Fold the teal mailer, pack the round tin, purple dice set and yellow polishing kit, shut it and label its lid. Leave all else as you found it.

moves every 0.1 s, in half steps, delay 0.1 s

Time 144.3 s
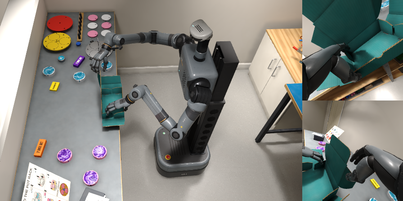C552 R438829571495588453437461433041t517518623i526575625m506576624r485576621e524826653 L472871520497600499599503512096t522487623i532371608m506366607r480370605e564864478

R504556594493486513500
R519574575493486513500
R525584557492482517500
R528598536491478522500
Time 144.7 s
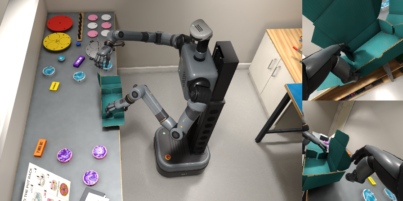C552 R442843591490583446453448429042t517518623i526575625m506576624r485576621e538835659 L472871521497600499599503512096t522487623i532371608m506366607r480370605e564864478

R531608518490474526500
R532612506487472528500
R530606503487472528500
R518570500491482519500
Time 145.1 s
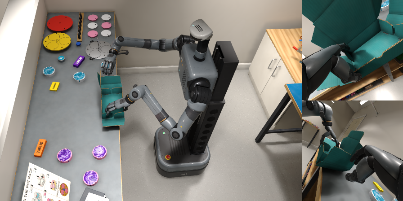C552 R449863593486576437476436427042t517518623i526575625m506576624r485576621e544845654 L472871521497600499599503512096t522487623i532371608m506366607r480370605e564864478

R504530499499492506500
hold
R492502498
hold
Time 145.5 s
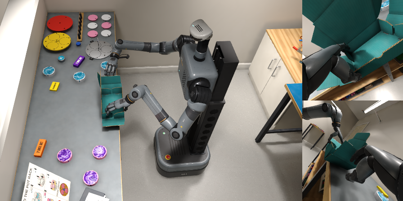C552 R451869593485574434484433428042t517518623i526575625m506576624r485576621e546849651 L472871521497600499599503512096t522487623i532371608m506366607r480370605e564864478

hold
R495504495
R495496476500494498500
R499486454502488499500e480492497
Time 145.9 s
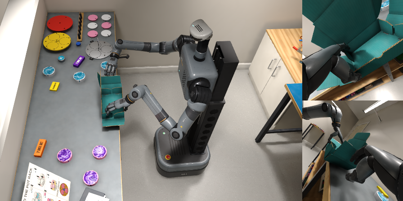C552 R451868593486574435484433427042t517518623i526575625m506576624r485576621e545849651 L472871521497600499599503512096t522487623i532371608m506366607r480370605e564864478

R499480442509484498500 Le489496502
R499480442515480499500
R500486447517476498500
R500494447519476498500i500501500
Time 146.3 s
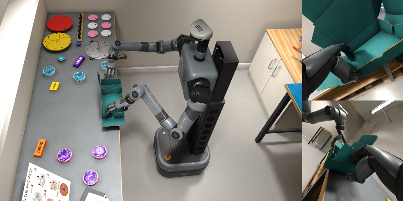C552 R453863580497580440496440420041t517518623i526575625m506576624r485576621e537845649 L472871521497600499599503512096t522487623i532371608m506366607r480370605e564863477

R500500449521476499500
R500506449523478499500
R500520447522484501500i500505501
R502530447524490502500i500504501
